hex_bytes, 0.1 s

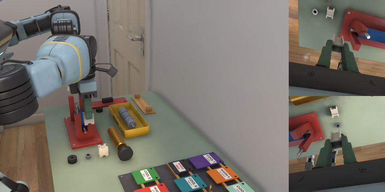R -175 416 795, 1 100 0, 36 0 -93, 20. L -298 422 1080, 1 100 1, 36 0 -93, 20. Base. Camera 1381, 0 41 91, 100 0 0

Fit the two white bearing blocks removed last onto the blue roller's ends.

7FF709759800800800DF481F88775D8057EF800DEE800800800
